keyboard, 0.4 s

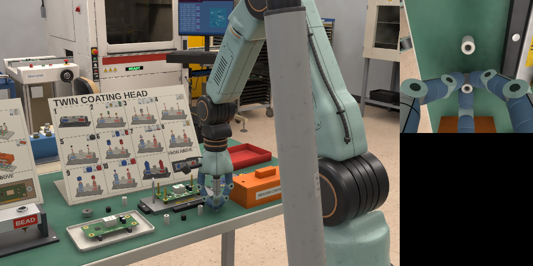R 40 513 1071, 1 100 0, -4 0 100, 7, tips 0 -11 146, 10 5 147, -11 6 146. Base. Camera 1394, 0 29 96, 100 0 0

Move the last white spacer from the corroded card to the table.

> z13 thumb 0 -13 3 index 17 10 6 middle -16 8 5
